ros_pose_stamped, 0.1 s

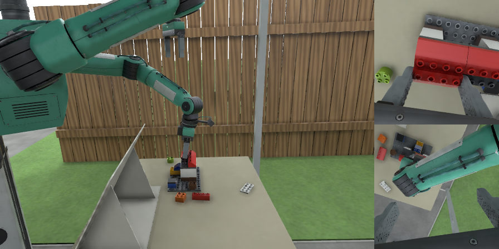R 579 5 504, 0 0 -100, 0 100 0, 110. L 571 -68 96, -15 9 -99, -52 -85 0, 63. Base. Camera 95 -943 521, 47 84 -29, 87 -50 -4
right_pose: {position: {x: 0.5787, y: 0.0048, z: 0.5038}, orientation: {x: 0.000, y: -1.000, z: 0.000, w: 0.001}}
right_gripper: {position: 0.1100}
left_pose: {position: {x: 0.5714, y: -0.0682, z: 0.0958}, orientation: {x: -0.959, y: 0.269, z: 0.082, w: 0.022}}
left_gripper: {position: 0.0626}
base: {forward: 0.0000, left: 0.0000, turn_left: 0.000}

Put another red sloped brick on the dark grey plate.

right_pose: {position: {x: 0.5789, y: 0.0049, z: 0.5036}, orientation: {x: 0.000, y: -1.000, z: 0.001, w: 0.001}}
left_pose: {position: {x: 0.5716, y: -0.0690, z: 0.0917}, orientation: {x: -0.959, y: 0.269, z: 0.081, w: 0.022}}
left_gripper: {position: 0.0529}
